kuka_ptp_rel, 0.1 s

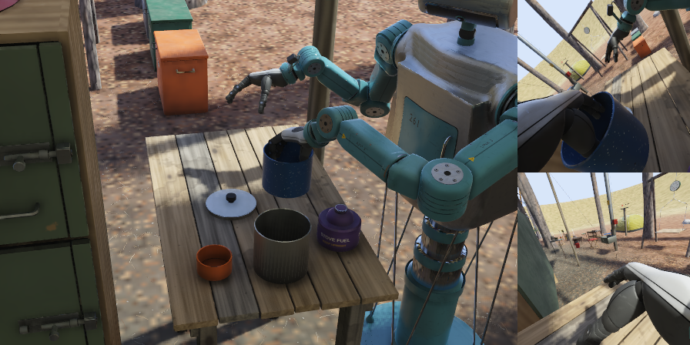R joints -15 28 38 140 28 -70 82, 414 -443 209, 71 33 -62, 42 -91 0, 96, tips 15 -12 123, 21 106 124, 4 106 125. L joints 84 18 -80 101 69 -51 12, 453 -98 204, 6 -16 -99, -30 94 -17, 74, tips 13 -8 125, 21 -99 125, 3 -95 126. Torso joints 312. Base. Camera 1117 1037 992, -39 -76 -53, -90 44 2

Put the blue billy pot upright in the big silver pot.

L: PTP_REL {A1 -0.32, A2 2.79, A3 0.94, A4 -0.81, A5 3.18, A6 0.35, A7 -4.74}
L: GRIP(96.0)
L: SET_thumb({thumb_x 2.3, thumb_y 0.3, thumb_z 0.4})
